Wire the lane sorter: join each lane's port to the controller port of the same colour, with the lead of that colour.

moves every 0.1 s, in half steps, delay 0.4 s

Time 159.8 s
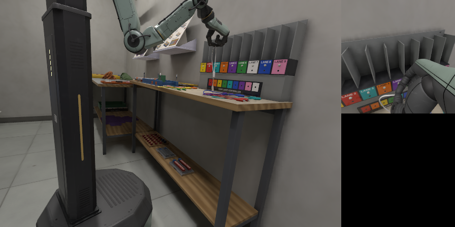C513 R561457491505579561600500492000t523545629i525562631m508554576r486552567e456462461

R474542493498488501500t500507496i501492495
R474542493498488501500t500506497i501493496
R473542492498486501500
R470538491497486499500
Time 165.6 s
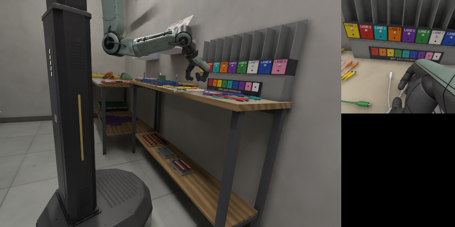C513 R537503476491586550598500517010t522536629i523577630m508552589r487548580e432466462

R528500495499536498500
R528500495499534498500
R530500494499534498500
R531500496500536500500
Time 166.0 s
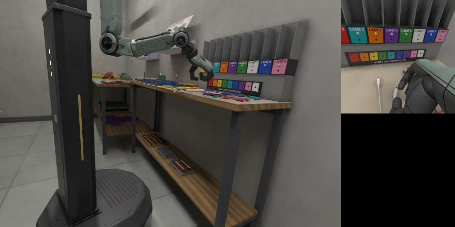C513 R545503475504586550599501490010t522536629i523577630m508552589r487548580e428466463

R531498496500536500500
R531498496499534498500
R529500497499536498500
R529500497500536500500
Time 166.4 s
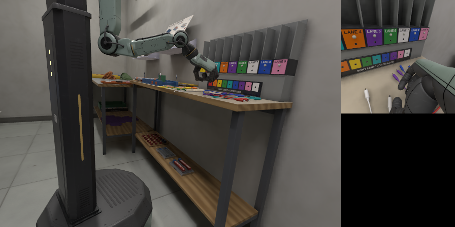C513 R552503473518586547593501463010t522536629i523577630m508552589r487548580e427466463

R528500495500536500500
R528502495500536500500
R529504497500534500500
R533512499500530500500
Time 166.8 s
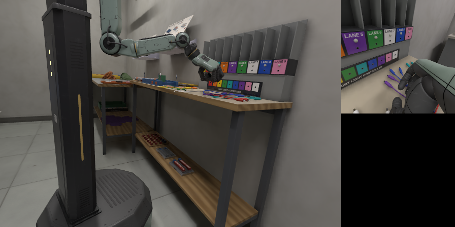C513 R559503472530586540580500440010t522536629i523577630m508552589r487548580e430466463

R538520499500524500500
R538528499500514500500
R532530500
R519520499
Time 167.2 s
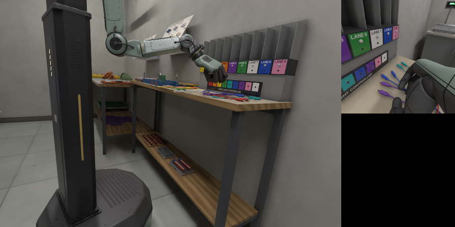C513 R567504471540586531561500421010t522536629i523577630m508552589r487548580e437466464

hold
hold
hold
R508510509498510501500
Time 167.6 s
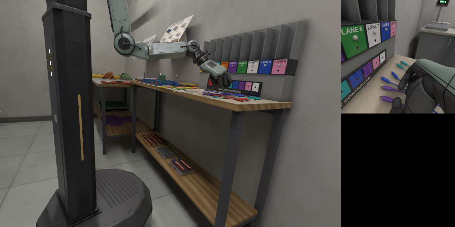C513 R574510471541586529556500417010t522536629i523577630m508552589r487548580e444465465

R517522518500518500500
R517530518500516500500
R509534510500508500500
R503530505
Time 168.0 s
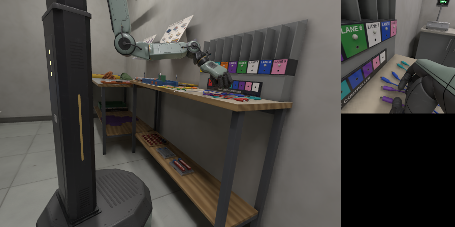C513 R574511471542587527554500416010t522536629i523577630m508552589r487548580e446465465

R501522502500502500500
R501512502
hold
hold
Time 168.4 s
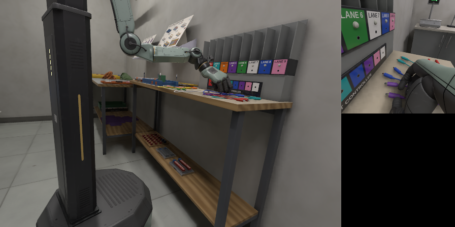C513 R577518474544586524547500412010t522536629i523577630m508552589r487548580e450464467

R500504500t500499501
Rt500502501i500497501
R500500500t500504501i500496501
Ri501495500
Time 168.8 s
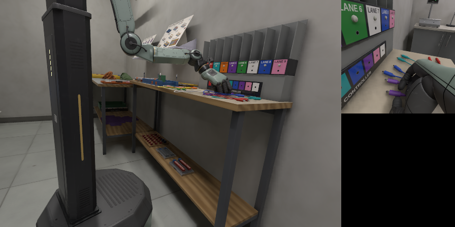C513 R577519474545586523547500412009t522536628i523577630m508552589r487548580e450464467

Ri501494500
Ri501494500
Rt499501500i500495500
Rt500503500i501494500
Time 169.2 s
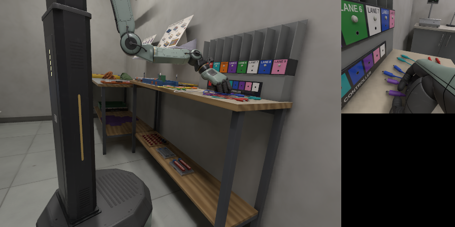C513 R577519474544586524547500412005t523539629i524574631m508552589r487548580e450464467

Rt500504500i501494500
Rt500501499i500498499
Rt500506497i501494496m500500498r500500498
Rt500509496i501491495m500500496r500500496
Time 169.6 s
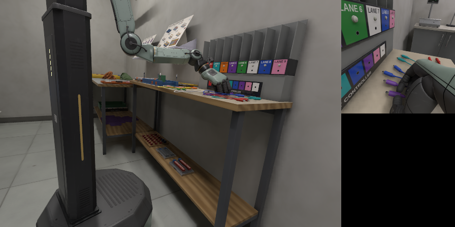C513 R577519474544586524547500412000t522541629i525568631m508552589r487548580e450464467

Ri501492496
R500492500t501509496i502492496m500500496r500500496
R500474500i502491495m500500496r500500497
R500450500t501507497i501493497m500500496r500500497
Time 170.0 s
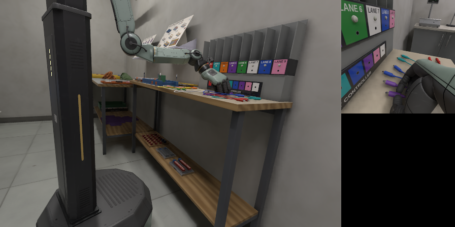C513 R577519474544587524547500412000t522542629i525566631m508553587r487548578e450464467

R499426498500498500500t500505498i500495498m500500496r500501497
R499410498m500500496r500501497
R499406498t500506497i501494497m500500496r500501497
R498414501502500499500t501507497i501493496m500501497r500501497
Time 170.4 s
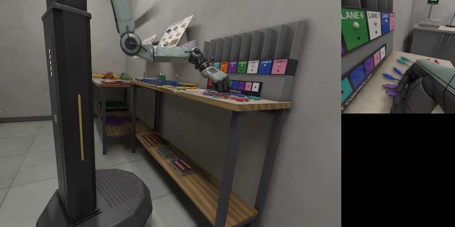C513 R577513474544586523547500412000t522542629i525566631m508553582r487548573e450464467

R498428508t501508497m500501498
R498448523500498500500t501509496i501492495r500501498
R500472546i502491495r500502499
R499490559t501508496i502492496m500500499
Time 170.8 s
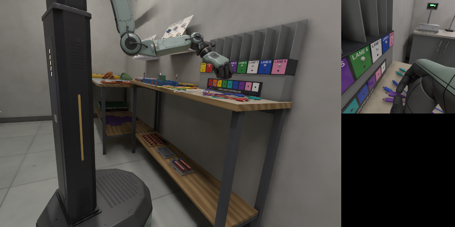C513 R576493474545586524547500412000t522542629i525566631m508553577r487550569e451464467

R499498556501500497500t501506497i501495497
R499500542t501505498
Rm500500501r500499501
R499500503
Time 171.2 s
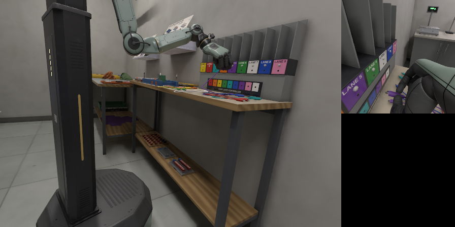C513 R576485483545586525548500412000t522542629i525566631m508554576r487552568e454463470

R499500498501498502500m500500502
R500500500
R500500500500500500500
hold
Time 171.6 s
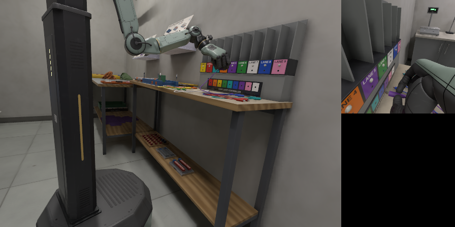C513 R576485488546585525548500412000t522542629i525566631m508554576r487551568e454463471

hold
R517502508501510497500
R533502516502518496500
R537502519
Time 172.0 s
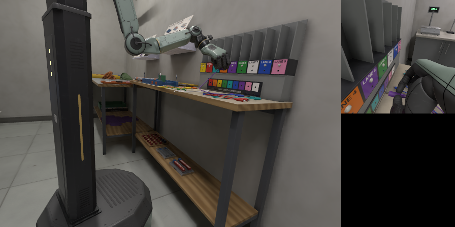C513 R576485488545586525548500413000t522542629i525566631m508554578r487551568e454463471

R530502516500504500500
R519500511
R509498506
R508498504
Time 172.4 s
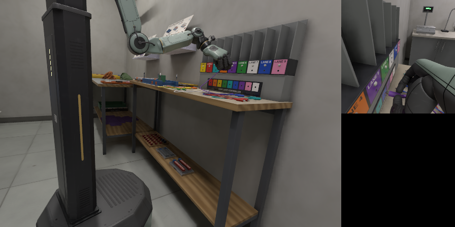C513 R582486491549585522541500409000t522542629i525566631m508554578r487551568e460461474

R508498504
R505498504
hold
Rt501506497
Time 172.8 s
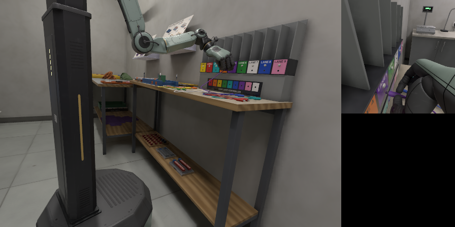C513 R585486492549585522541500409000t522542629i525566631m508554578r487551568e463459476

Rt501507497i501494497m500500499
Rt501505498i501496498
Rt501506497i501494497m500500501
Rt501511494i502489494r500500501
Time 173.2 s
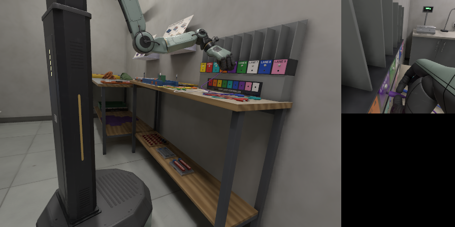C513 R585486493549585522541500409000t522542629i525566631m508554578r487551568e464459476

Rt502517491i503484490
R504500502t503522488i504480487m500500499
Rt504524486i505478485r500500499
R508498504t504526484i505475482m500500498
R512498507r500501498
R514498510
R518498512
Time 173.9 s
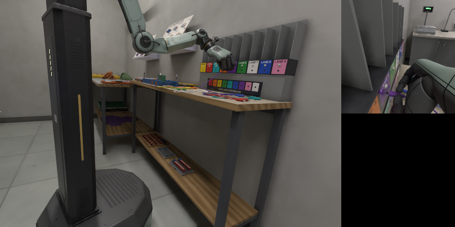C513 R586486493549585522541500409000t522543629i525566632m508554578r487551569e464459476

R519496514
R519496514
hold
hold
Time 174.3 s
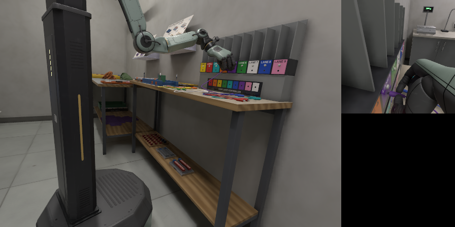C513 R586485493548585522541500409000t521543629i524566632m508554576r487552567e466458477

hold
R516498513
hold
R516498513
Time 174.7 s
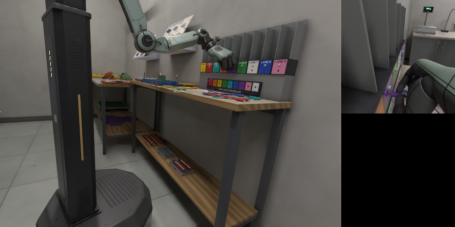C513 R587485494548585522540500409000t519544628i524567632m508554576r487552567e466458477

R512498511
hold
hold
R501492504t504513493i503486491
R488486496t500501500i500499500
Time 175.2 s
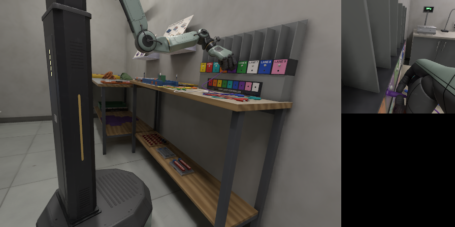C513 R588485494548585522540500408000t519544628i524567632m508554576r487552567e467458478

R473472485500498500500t499499500i500501500
R461460471498496501500
R459474450498496501500t500498500i500502499m500500501r500499501
R467498433500496500500t502495500i499506499m500499506r500498506
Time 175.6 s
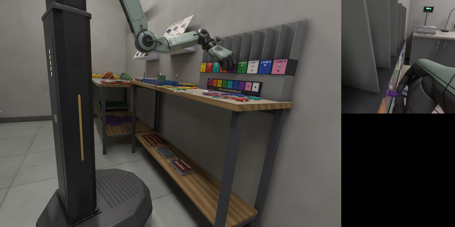C513 R588485494549585522541500409000t520544629i525567633m508554576r487552567e466458477

R474516421499494503500t503493500i499507498m500500507r500497508
R473522414t502495500m500500507r500497508
R470530416498496501500t502499500m500500507r500499506
R467542423498494501500t501501500m500499506r500500504
